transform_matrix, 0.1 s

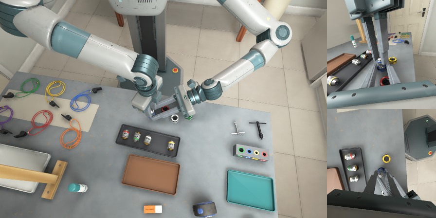R 577 105 48, 0 0 -100, -92 40 0, 29. L 575 112 16, 32 -89 -33, -94 -34 0, 34. Camera 886 186 703, -44 -4 -90, -7 100 -1
right matrix: -0.403 -0.915 -0.004 0.577 -0.915 0.403 0.002 0.105 -0.001 0.004 -1.000 0.048; gripper: 0.029
left matrix: 0.113 -0.941 0.318 0.575 -0.306 -0.338 -0.890 0.112 0.945 0.003 -0.326 0.016; gripper: 0.034

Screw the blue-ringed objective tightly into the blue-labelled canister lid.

right matrix: 0.203 -0.979 -0.006 0.577 -0.979 -0.203 -0.002 0.105 0.001 0.006 -1.000 0.048
left matrix: 0.113 -0.941 0.318 0.575 -0.306 -0.338 -0.890 0.112 0.945 0.003 -0.326 0.017; gripper: 0.030
